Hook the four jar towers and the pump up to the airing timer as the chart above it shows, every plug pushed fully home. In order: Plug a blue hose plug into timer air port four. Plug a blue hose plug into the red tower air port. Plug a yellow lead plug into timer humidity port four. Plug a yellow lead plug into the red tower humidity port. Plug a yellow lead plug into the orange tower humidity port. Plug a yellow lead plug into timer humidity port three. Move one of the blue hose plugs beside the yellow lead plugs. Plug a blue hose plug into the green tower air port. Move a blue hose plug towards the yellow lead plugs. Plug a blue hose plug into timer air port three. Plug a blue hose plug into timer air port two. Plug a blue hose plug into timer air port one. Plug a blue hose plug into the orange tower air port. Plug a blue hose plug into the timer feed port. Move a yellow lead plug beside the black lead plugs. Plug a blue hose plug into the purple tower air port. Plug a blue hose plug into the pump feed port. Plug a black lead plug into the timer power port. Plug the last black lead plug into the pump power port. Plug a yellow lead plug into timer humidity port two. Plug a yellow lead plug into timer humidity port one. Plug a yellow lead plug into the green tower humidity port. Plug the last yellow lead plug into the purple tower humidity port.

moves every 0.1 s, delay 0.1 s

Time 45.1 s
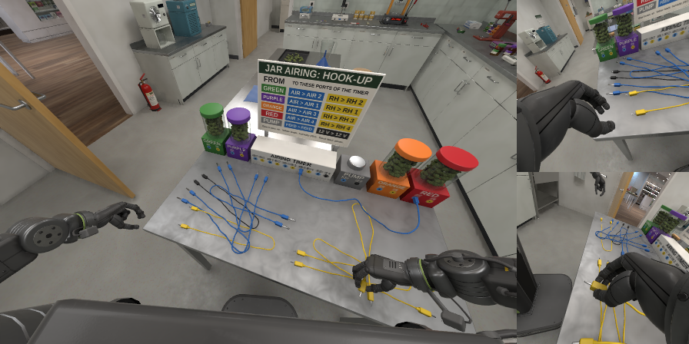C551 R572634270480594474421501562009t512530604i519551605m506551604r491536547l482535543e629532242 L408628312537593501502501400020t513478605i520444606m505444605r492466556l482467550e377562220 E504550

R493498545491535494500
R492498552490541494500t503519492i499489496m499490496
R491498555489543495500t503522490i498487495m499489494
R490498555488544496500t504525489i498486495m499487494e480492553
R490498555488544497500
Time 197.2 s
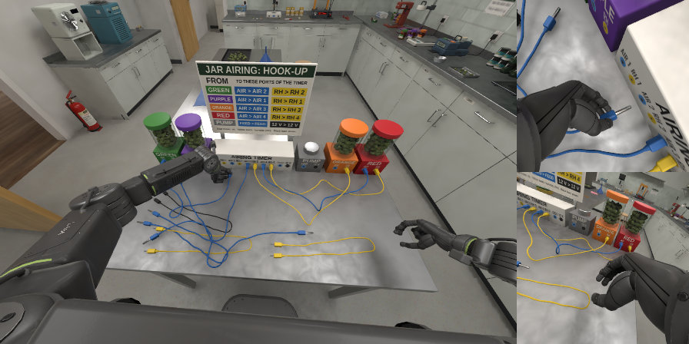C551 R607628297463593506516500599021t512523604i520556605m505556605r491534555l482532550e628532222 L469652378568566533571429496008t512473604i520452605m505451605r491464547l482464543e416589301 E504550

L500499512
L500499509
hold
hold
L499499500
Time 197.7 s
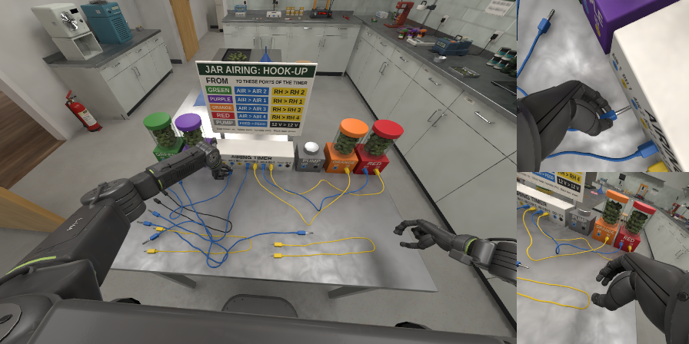C551 R607628297463593506516500599021t512523604i520556605m505556605r491534555l482532550e628532222 L469652382568567531571429498008t512473604i520452605m505451605r491464547l482464543e420588304 E504550

hold
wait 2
L499499500
L499499502499499500500
L499499504
L499499506
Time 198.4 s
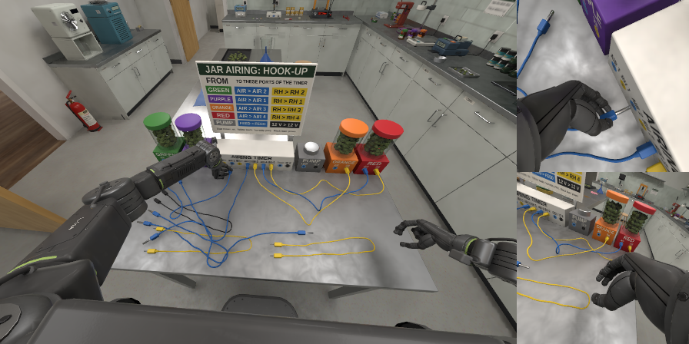C551 R607628297463593506516500599021t512523604i520556605m505556605r491534555l482532550e628532222 L469652383567567531571429499008t512473604i520452605m505451605r491464547l482464543e421588305 E504550

L500499507
L500499509
L500499510
L500499511
L500500508
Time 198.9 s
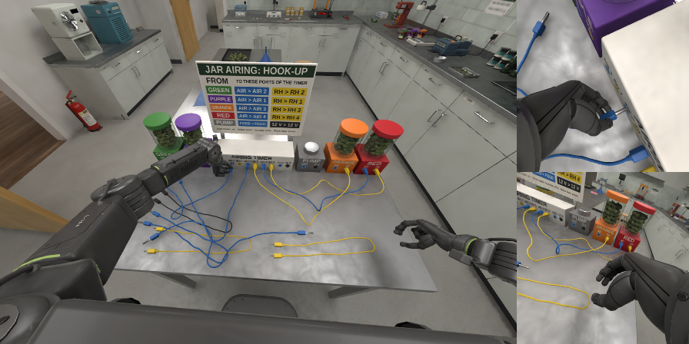C551 R607628297463593506516500599021t512523604i520556605m505556605r491534555l482532550e628532222 L469652387567567531571429500008t511473604i520452605m505451605r491464547l482464543e424587306 E504550

L500499506t503478491i497511495m500511494
Lt504475489i497513494m500513493
Lt504473488i497514494
Lt505473488
hold
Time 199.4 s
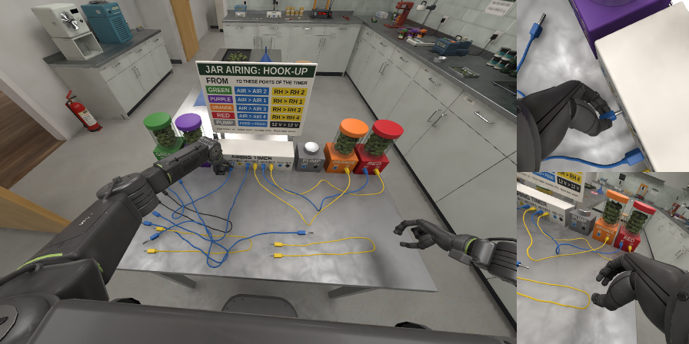C551 R607628297463593506516500599021t512523604i520556605m505556605r491534555l482532550e628532223 L469652389567567531571429500008t511472604i518452605m507451605r491464547l482464543e427587308 E504550

Lt506468484i499516493m497515492
L501499502498498500500t508459473i498522488m496520487
L503499505497495500500t509458472m496521487
L504500506501495500500t509456470i493523487m497523486
L503501506506496500500
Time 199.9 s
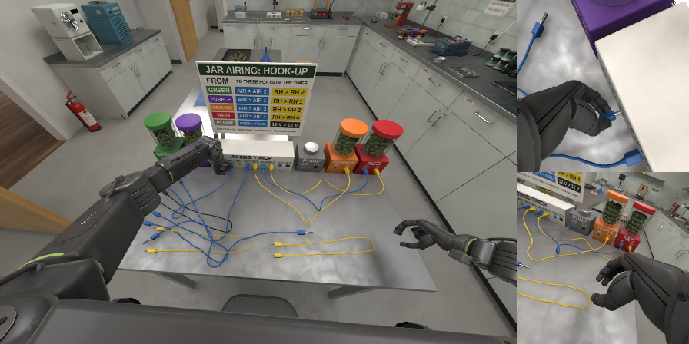C551 R607627298463593506516500599021t512523604i520556605m505556605r491534555l482532550e628532223 L470652389566568531571429503007t510472603i519452605m506451605r491464547l482464543e429587309 E504550

L501502506507501500500
L499501508505505499500
L499499510498505500500
L500498511493502500500
L503497512494497500500
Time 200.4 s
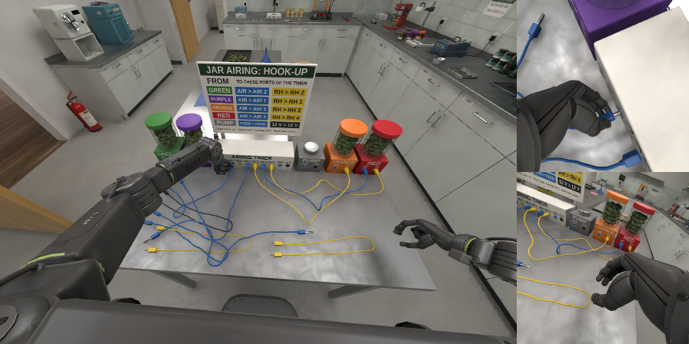C551 R607627298463593506516500599021t512523604i520556605m505556605r491534555l482532550e628533224 L469652391567567532571429500007t508472603i519453605m505452605r491464547l482464543e429588310 E504550

L505498513498493500500
L505501512503493500500
L505501513507496500500
L503502510507501499500
L501501509505505499500
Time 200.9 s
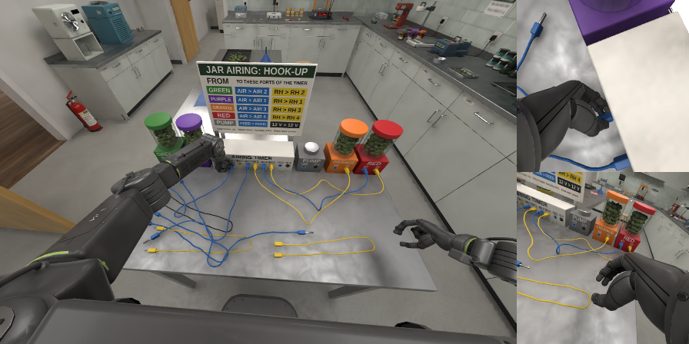C551 R607627298463593506516500599021t512523604i520556605m505556605r491534555l482532550e628533224 L470652394565568535571430505006t505471603i519453605m505451605r491464547l482464543e434586311 E504550

L501501509502504499500
L503500509499501500500
L503500509
hold
hold
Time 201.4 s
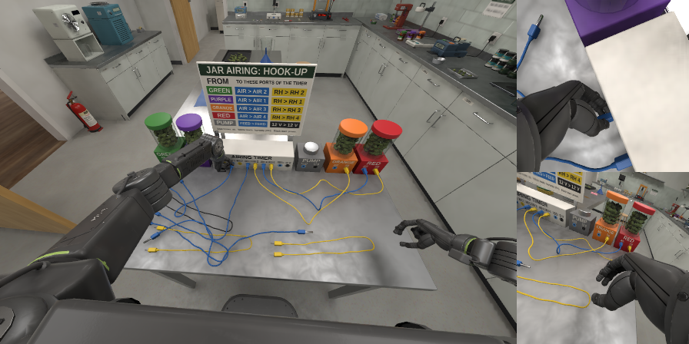C550 R607627298463593506516500599021t512523604i520556605m505556605r491534555l482532550e628533224 L470652395566568533571430503006t505472603i519453604m505451605r491464547l482464543e435586312 E504550

hold
L501500504t511464481i497518492m499518490
L499500501t503487496i499506498m500507497
L499500500t500501500i500499500m500499500
L499500500
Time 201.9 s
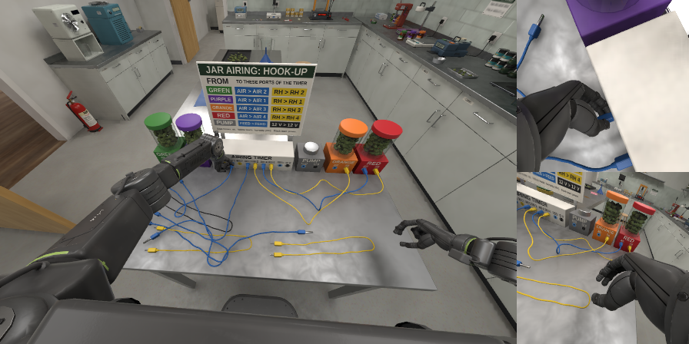C551 R607627298463593506516500599021t512523604i520556605m505556605r491534555l482532550e628533224 L470652394565568533571430504007t506472603i519453605m505451605r491464547l482464543e434586312 E504550

L501500495503504500500t500501500i500498500m500498500
L503501491505506499500t508489499i501501500m500503499r501502508l501503507e483502494
L503501490505506499500t510471490i499511496m499513494r501502507l501502505
Lt510464483i498518492m499518491r500500503l500501502
L500500495502502500500t506465481i497520491m499519490r500500498l500500498
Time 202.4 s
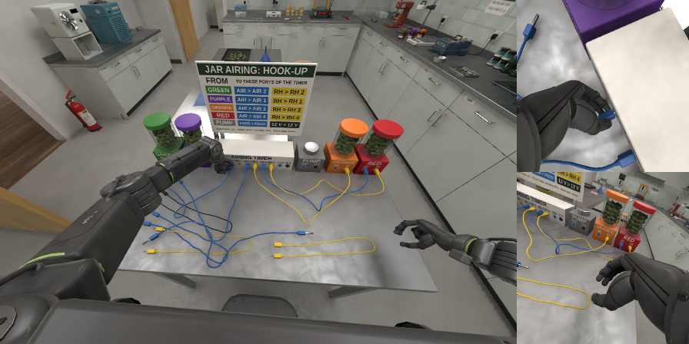C551 R607628297463593506516500599021t512523604i520556605m505556605r491534555l482532550e628532222 L470652391568566533571429497008t510471604i520450605m505450605r492466553l482467548e429587308 E504550

Lt506462477i497522488m499521487l500500498
L500500495t507459473i500524487m499522486r500500498l501499498
Lt507458471i498525486m499523485r500500498
Lt506458471r500500498l500499498
L500499497499500500500t505458471r500499498
L502498499497497500500
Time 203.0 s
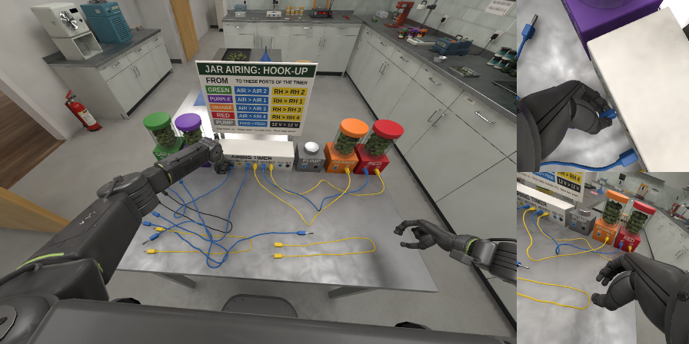C551 R607627297463593506516500599021t512523604i520556605m505556605r491534555l482532550e628532222 L470652390568566533571429495007t511471604i519451605m505451605r492466549l482466544e427587307 E504550

L503497501495494500500
L503499503498494500500
L503500504503497500500t505459471r499499499l500499499
L501501505505502500500
L500500506504506499500
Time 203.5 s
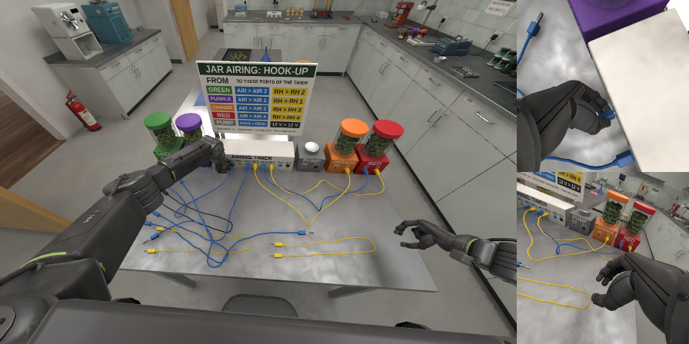C551 R607627297463593506516500599021t512523604i520556605m505556605r491534555l482532550e628532222 L471652392566567535571429501007t508470604i519451605m505450605r492465548l482465543e430586309 E504550

L500499506501504499500
L502498505498501500500
hold
L503498504499499500500t507459473i496524487m499523486
hold
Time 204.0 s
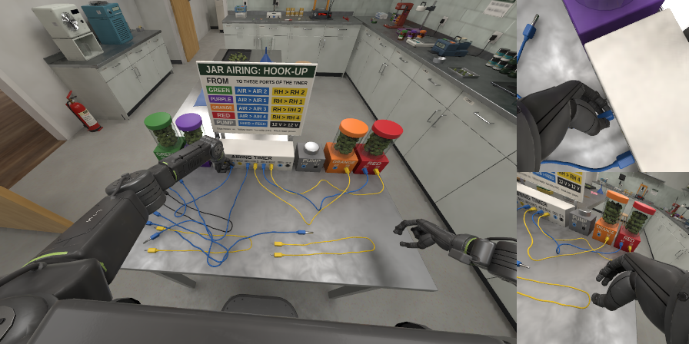C551 R607627298463593506516500599021t512523604i520556605m505556605r491534555l482532550e628532223 L470652393567567533571430499007t507470603i519451605m504450605r491464547l482464543e432586310 E504550

hold
hold
L501499502t502476490i498513495m500512494
L499499500t501500500i499500500m500501500
Lt500501500i500499500m499499500
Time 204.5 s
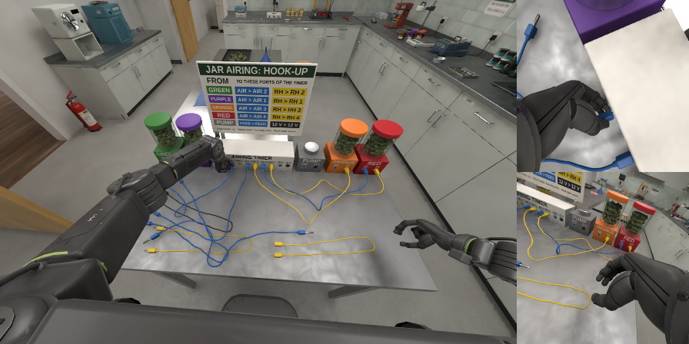C551 R607627298463593506516500599021t512523604i520556605m505556605r491534555l482532550e628532223 L470652393567567533571429500007t506471603i519451605m506450605r491464547l482464543e432586310 E504550

L499499499t500501500i500499500m499499500
L498498495502502500500t500501500i500498500m500498500
L497497491503503500500t500502500i500497500m500498500
L497497491t503506500i501493500m500494500r500500501l500502502
Lt505504501m500495500r500502505l500501502
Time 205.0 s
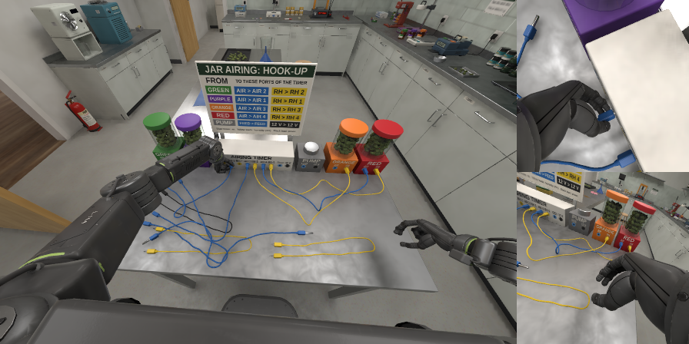C551 R607628297463593506516500599021t512523604i520556605m505556605r491534555l482532550e628532222 L470652391567566533571430497014t506474604i519448605m505447605r491464547l482465543e429587308 E504550

Lt505503501i501497500m500498500r500501504l500501504
L499499498500501499500
L499499499t502500500i500501500r500500502l501502503
Ll501501503
Lr500500502
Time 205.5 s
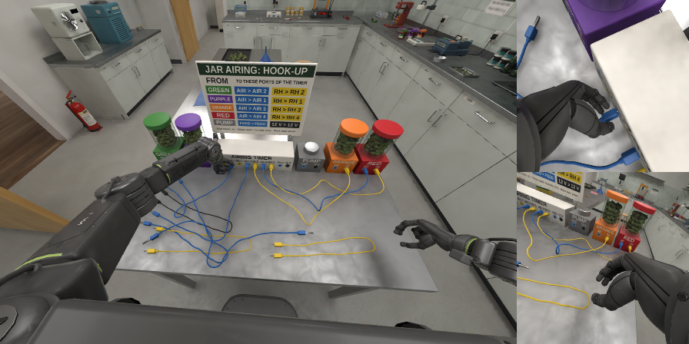C551 R607627297463593506516500599021t512523604i520556605m505556605r491534555l482532550e628532222 L469651390568565533570429495021t511478605i520444605m505444605r491466552l482467547e426587307 E504550

Lr500500502
Ll500500501
Lt501500500
L500500499500500503500r500500501
L502501498501500508500
L504502498501500510500t500495500i500505500m500505500
hold
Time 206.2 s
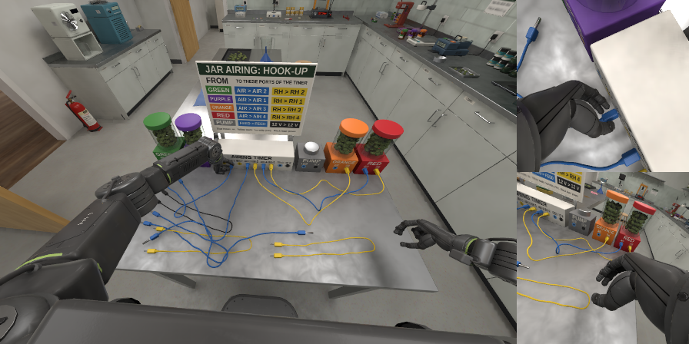C551 R607627297463593506516500599021t512523604i520556605m505556605r491534555l482532550e628532222 L470651390566567533572431495021t513478604i520444605m505444605r491466555l482467550e427587308 E504550

Li500505500m500505500
Lt500496500i500505500m500506500
Lt500496500i500501500m500501500
Lt500496499i499502499m500503499
L500500499t502485494i498507497m500507496r500500499l501500499
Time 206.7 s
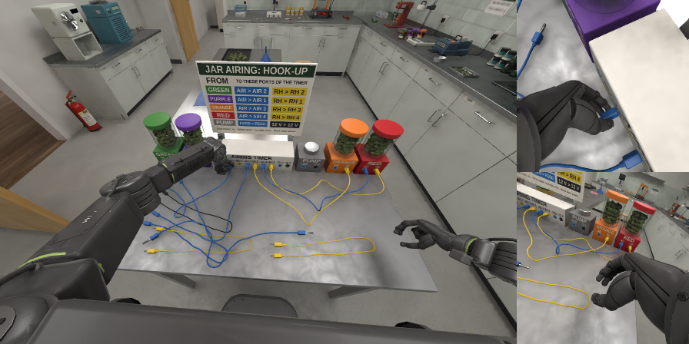C551 R607627297463593506516500599021t512523604i520556605m505556605r491534555l482532550e628532222 L470652390562571533577436495011t513473605i520449606m505449606r491466555l482467550e428586308 E504550

Lt503475489i498513495m499513493r500500498l501500498
Lt503473487i498514494m499514492
Li498515494r500500498l501500498
Lm500514493r500500498l501500498
Lr500500498
Lr500500498l500500498
hold
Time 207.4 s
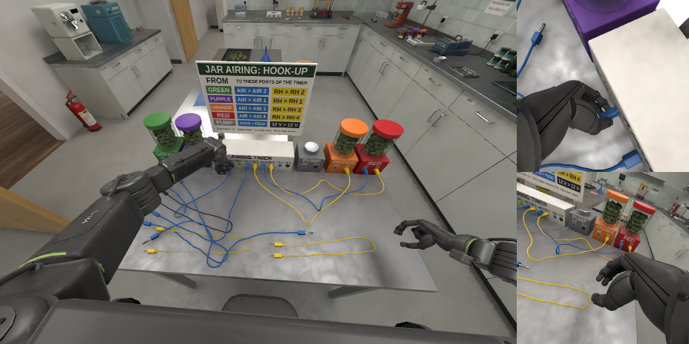C551 R607627297463593506516500599021t512523604i520556605m505556605r491534555l482532550e628532222 L470652390562571533577436495008t513471604i520450605m504450605r491466551l483467546e429587308 E504550

Lr500500498l500500498
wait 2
L501498500497496500500t505463477i496520490m500519489r500499498l500499499
L503497501494493501500t507459472i495523489m500522487
L503498503498494500500t507458471i495524488m499523486
L502501505503498500500r500499499l500499499
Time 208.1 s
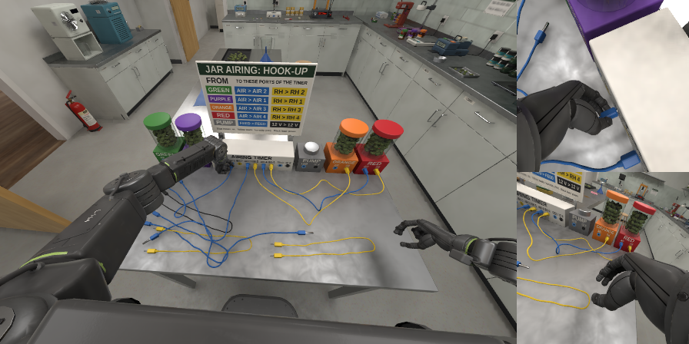C551 R607627297463593506516500599021t512523604i520556605m505556605r491534555l482532550e628532222 L471652390560573533577436500007t512470604i520450605m505450605r492465548l482466544e430586309 E504550

L500501508505503499500i495524487
L498500511503506500500
L498499511499505500500
L500497511495503500500
L501498510497500500500
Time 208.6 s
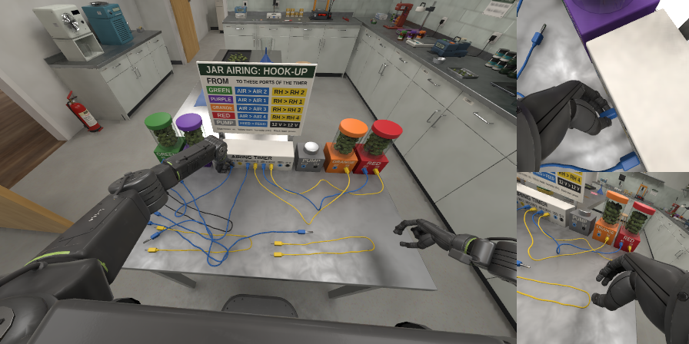C550 R607627298463593506516500599021t512523604i520556605m505556605r491534555l482532550e628532224 L470652393561572532577436497007t510471604i520451605m505451605r492464547l482465543e433586311 E504550

L502499509500498500500
L502499508503498500500
hold
hold
hold
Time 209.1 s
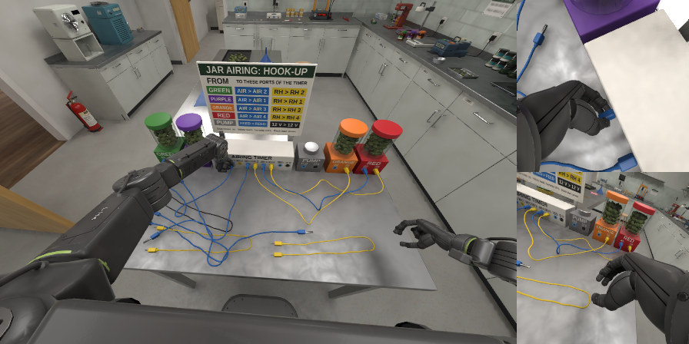C551 R607627298463593506516500599021t512523604i520556605m505556605r491534555l482532550e628532224 L471652393560573532577437499007t508470603i520451605m505450605r492464547l482465543e435586312 E504550

hold
R486504500500499500500 L500500504t506476489i498512495m499513494
R473508498 L499500500t501500500i500501500m500501500
R461511496500498500500 Lt500501500i500499500m500499500
R458511495 L498498499t501501500i500498500m500498500
R468507495500498499500 L492489494t501501500i500498500m500498500
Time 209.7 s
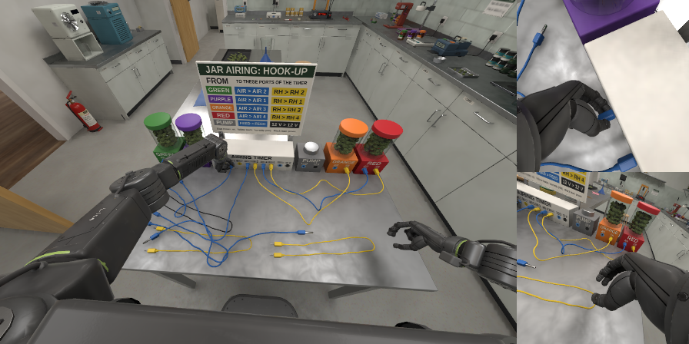C551 R601629297463593506516500599021t512523604i520556605m505556605r491534555l482532550e629537221 L470652392560573533577437499010t507473604i520450605m506449606r492464547l482465543e433586311 E504550

L484477487t501501500i500497500m500497500e467491494
L477461474t503505500i500494500m500495500r500500501l500500502e448485487
L472450462500502500500t504504501i500495500r500501505l500501503e436479480
L466449448500510504500i500498500m500498500l500502505e429476471
L460455438501519508500t503501501r500501503e427468465
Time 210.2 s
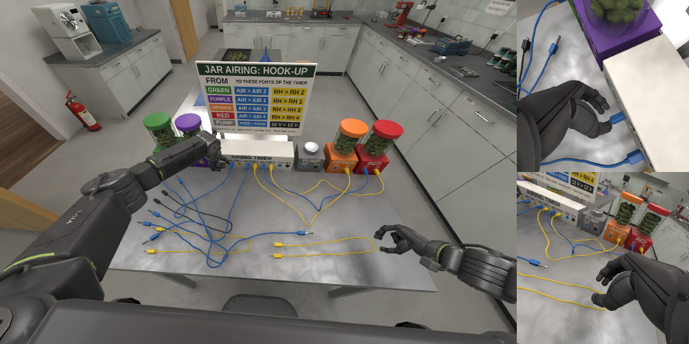C551 R593631295463593505514500599021t512523604i520556605m505556605r491534555l482532550e629542218 L465643386560572534577437498020t510477604i520444605m506444605r492465549l482466544e419582307 E504550

L453468433502530513500r500500502l500500503e430466458
L449480431504538516500t501500500r500500502l501500501e434469449
L447490430506543517500l501500501e440471442
L446494430508545517500r500500502l501500501e445474433
L446495431511546516500l500500501
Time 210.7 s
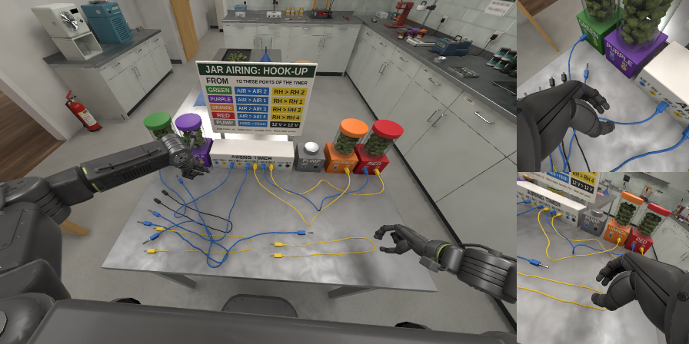C551 R593631295463593505514500599021t512523604i520556605m505556605r491534555l482532550e629542218 L447631362556581516580451465021t512478605i519444605m506443605r492466554l482467549e392571290 E504550

L446495430513546515500l500500501
L446494430515546514500r500501501
L446494430517546512500
L447495430518545509500
L449496433518544506500
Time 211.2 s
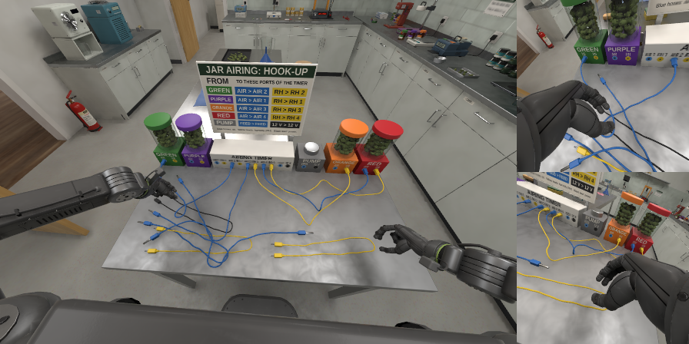C551 R593631295463593505514500599021t512523604i520556605m505556605r491534555l482532550e630542219 L425629335543590501550477417021t512478605i520444605m506444605r492466555l482467550e375557259 E504550

L459496446515535504500
L470496462511525502500
L479496476508516501500
R500500500 L483497482506512501500
L488499487504509500500e507466519
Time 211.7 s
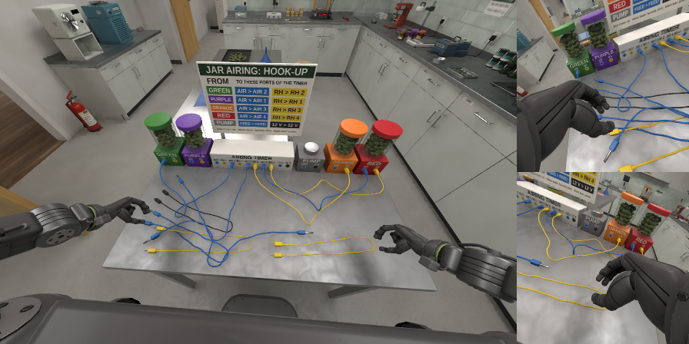C551 R593631296463593505514500599021t512523604i520556605m505556605r491534555l482532550e630542219 L410628316538593500509496400021t512478605i520444605m506444605r492467556l482467550e374539240 E504550

Le506475519
L499500496501503500500
hold
hold
hold
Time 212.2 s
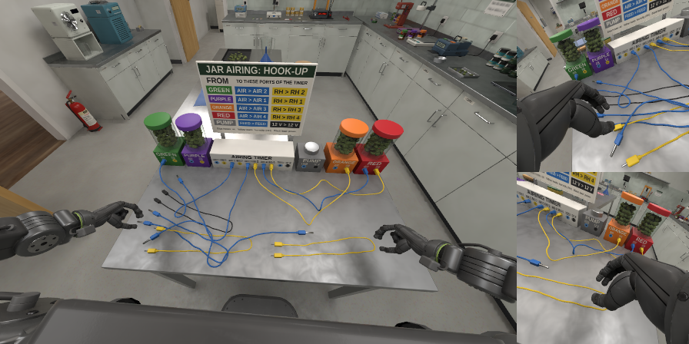C551 R593631296463593505514500599021t512523604i520556605m505556605r491534555l482532550e629542219 L407628312537593500501500400021t512478605i520444605m506444605r492467556l482467550e376530244 E504550

hold
hold
hold
R501501499
hold
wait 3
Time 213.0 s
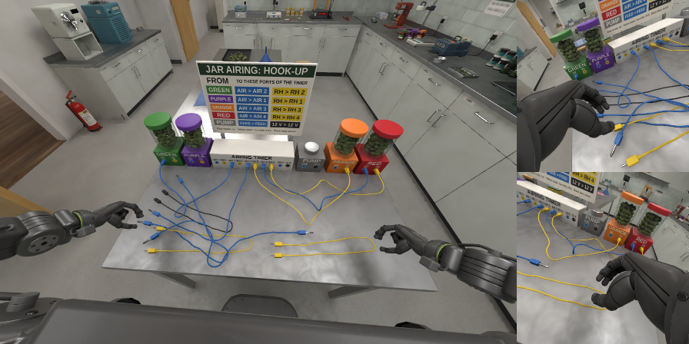C551 R594631295463593505514500599021t512523604i520556605m505556605r491534555l482532550e629542219 L407628312537593500501500400021t512478605i520444605m506444605r492467556l482467550e376530244 E504550

B500502503
B501509509
L500500500 B502518519
B502527529
B502535538
B503543546
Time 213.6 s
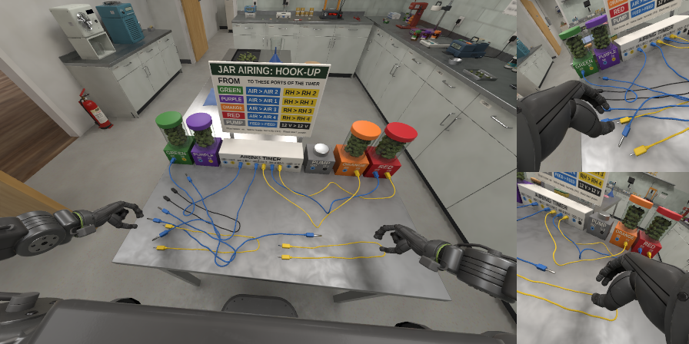C551 R593632296463593505514500599021t512523604i520556605m505556605r491534555l482532550e628542219 L406627312537593500501500400021t512478605i520444605m506444605r492467556l482467550e374531244 E504550

B503551554
B503557561
B503561566
L498500498 B503564570
B502567572
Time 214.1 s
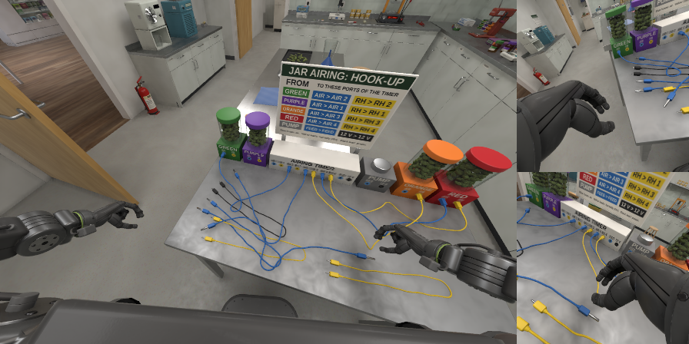C551 R593632295463593505514500599021t512523604i520556605m505556605r491534555l482532550e629542219 L407628312537593500501500400021t512478605i520444605m506444605r492467556l482467550e375531244 E504550

B502569574
B503569574
B503568573
B503565570
B503561566
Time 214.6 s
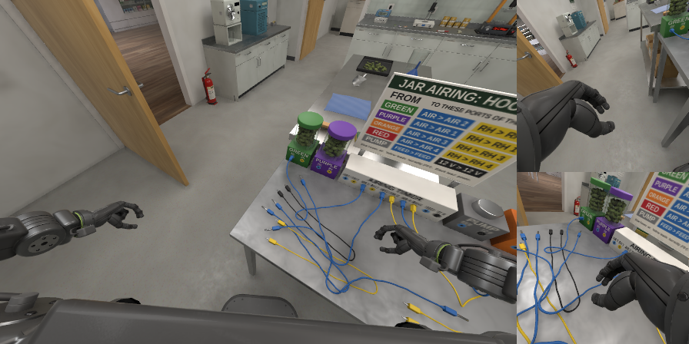C551 R594631295463593505514500599021t512523604i520556605m505556605r491534555l482532550e630542218 L407628312537593500501500400021t512478605i520444605m506444605r492467556l482467550e376531243 E504550

B503556560
B502550554
B502543546
B502536538
B502527529
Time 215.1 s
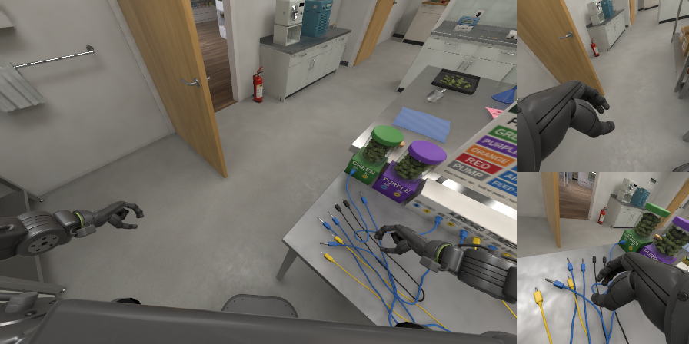C551 R594631295464593505514500599021t512523604i520556605m505556605r491534555l482532550e631542218 L408628312538593500501500400021t512478605i520444605m506444605r492467556l482467550e377531243 E504550

B502518520
B501509510
hold
hold
hold
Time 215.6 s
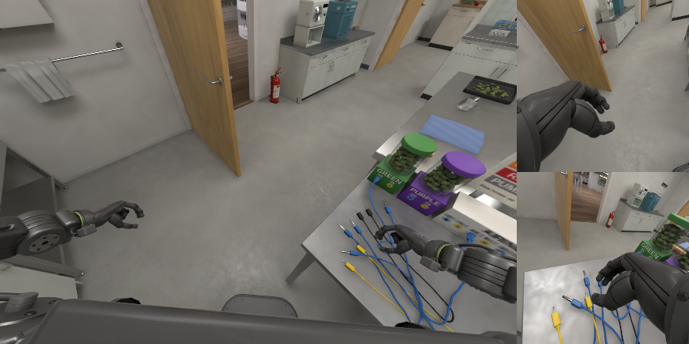C551 R594631295464593505514500599021t512523604i520556605m505556605r491534555l482532550e630542219 L408628312538593500501500400021t512478605i520444605m506444605r492467556l482467550e377531243 E504550

hold
hold
hold
hold
hold
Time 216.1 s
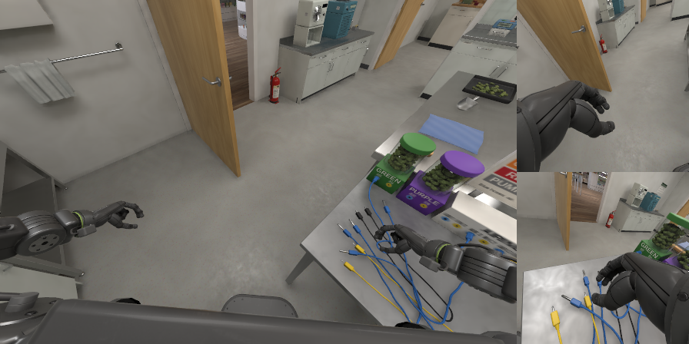C551 R594631295463593505514500599021t512523604i520556605m505556605r491534555l482532550e630542219 L407628312537593500501500400021t512478605i520444605m506444605r492467556l482467550e376531244 E504550

R500512498
R499525498
R496536498500500501500
R493538499
R494528500
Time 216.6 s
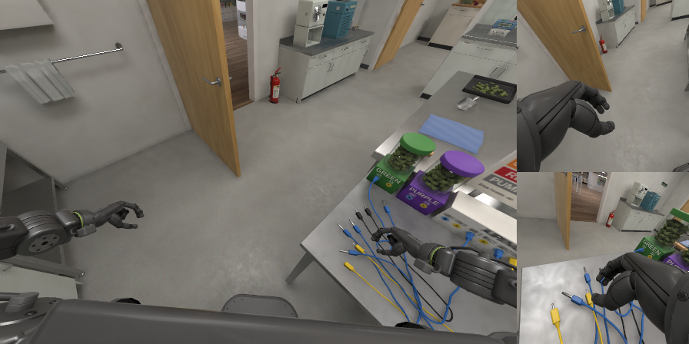C551 R593637295463593505514500599021t512523604i520556605m505556605r491534555l482532550e630547220 L407628312537593500501500400021t512478605i520444605m506444605r492467556l482467550e376531244 E504550

R496516500
hold
hold
hold
hold
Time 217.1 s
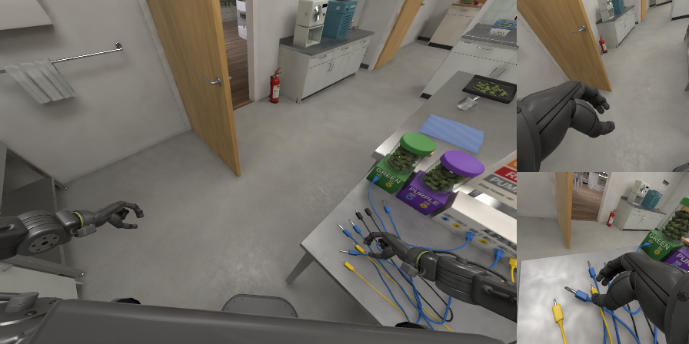C551 R592645295462593505514500599021t512523604i520556605m505556605r491534555l482532550e631553222 L407628312537593500501500400021t512478605i520444605m506444605r492467556l482467550e376531244 E504550

R495510499499501496500
R490521499499503492500
R486529500499504491500
R486532501499504491500
R488530502500502494500
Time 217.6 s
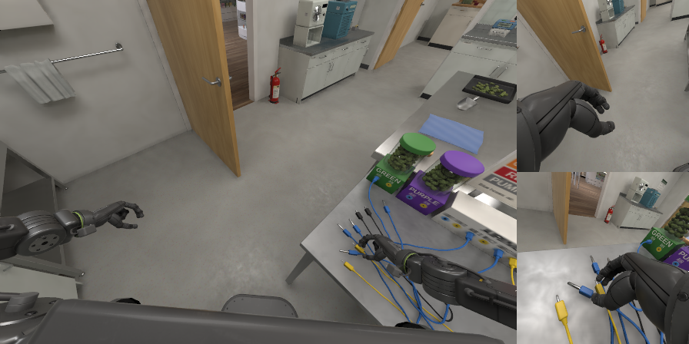C551 R589651295469595505517501599021t512523604i520556605m505556605r491534555l482532550e631556227 L407628312537593500501500400021t512478605i520444605m506444605r492467556l482467550e376531244 E504550

R490526502t501501500i500498500m500498500e498513534
R493518501t501504500i500496500m500496500e498512520
Ri500496500
R499506499i500496500m500498501
Rt500503500i500496500m500500501
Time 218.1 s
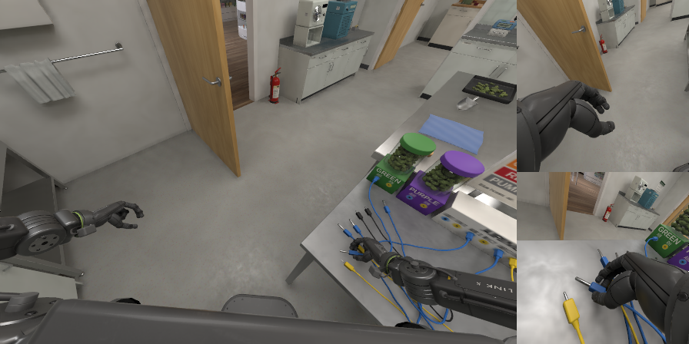C551 R586659296473596506518499598013t513526604i520552605m506551604r491534555l482532550e632561239 L407628312538593500501500400021t512478605i520444605m506444605r492467556l482467550e376531244 E504550

Rt500498500i500496500m499503501
Rt500499500i500499500m499501500
Rt501511497i499496498m499496499r500500499l500501499
Rt502523492i498492496m500491497r500500498l501501498
Rt503528488i497487494m499488495
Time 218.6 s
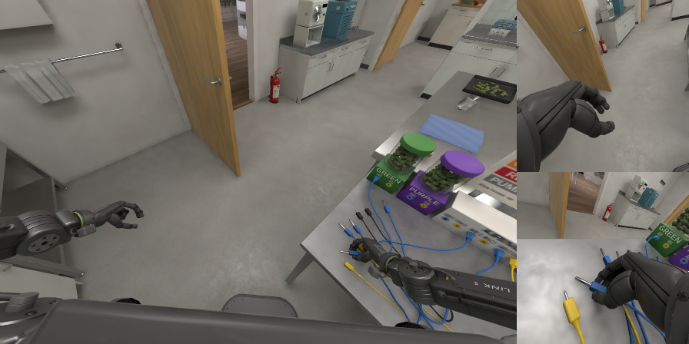C551 R586659296473596505518500598010t513527604i520550605m505550604r491534555l482533549e631561240 L407628312537593500501500400021t512478605i520444605m506444605r492467556l482467550e376531244 E504550

Ri498486494m499488494r500500498l501500498
Rt503525489i498485494m499487494r500500498l500500498
Rr500500498
Rr500500498l500500498
R501498499i498486494r500500498
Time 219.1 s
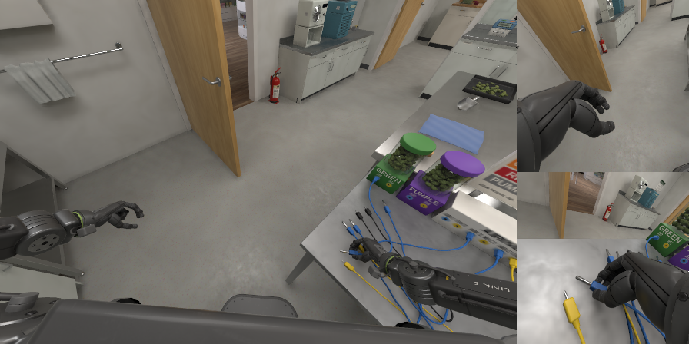C551 R586659296473596505518500598008t513528604i520549605m504549604r491534551l482533546e631561240 L407628312537593500501500400021t512478605i520444605m506444605r492467556l482467550e376531244 E504550

R501488499
R503476500499503501500r500501498l500501498
R514463504497511503500t501519493i497491497m500492497r500501498
R527457508495522506500t501518493
R539456512494532509500t502519492m500491495r500501498l500501499
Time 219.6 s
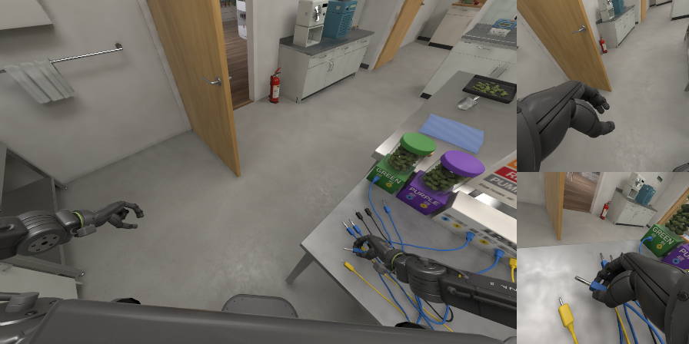C551 R588652297472596505524502597009t512528604i521549605m505549604r492535549l482534544e632558235 L407628312537593500501500400021t512478605i520444605m506444605r492467556l482467550e376531244 E504550

R547458515493538511500t503522491i497489495m500489494
R551463515494541512500t503524489i497487494m500488493
R552468514494543512500t503526488m499488494
R553476511495544511500m499488494
R553481509495544509500
